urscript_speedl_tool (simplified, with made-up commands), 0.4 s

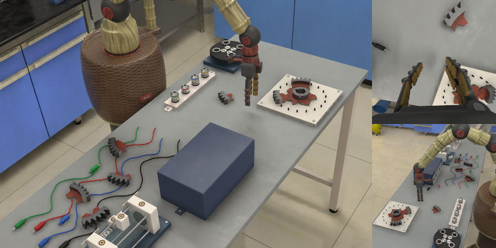R 176 1214 1698, 1 100 0, 34 0 94, 66. Base. Camera 1304, -5 62 78, 100 7 0

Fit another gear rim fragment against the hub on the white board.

speedl(in_tool([0.151, -0.222, 0.000, 0.00, 0.00, 0.17]), a=5)
rq_move(127)
set_base([0.000, 0.000, 0.000])
